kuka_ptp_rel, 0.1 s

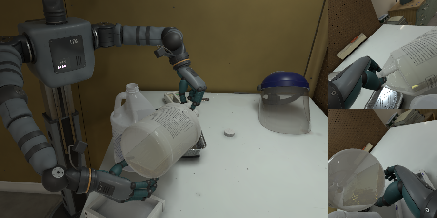R joints 81 18 -133 31 -146 -55 -19, 606 -41 134, -23 95 -23, 95 17 -26, 73, tips 15 3 125, 21 91 126, 4 90 125, -12 91 122, -27 92 108. L joints 88 51 -78 97 64 -75 69, 551 186 220, 2 -23 -97, -96 -29 5, 0, tips 15 -41 123, 17 -49 122, 6 -45 63, -10 -43 55, -22 -42 51. Torso joints 789. Camera 1076 -379 643, -66 58 -48, 66 75 1

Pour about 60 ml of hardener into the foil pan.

R: GRIP(73.2)
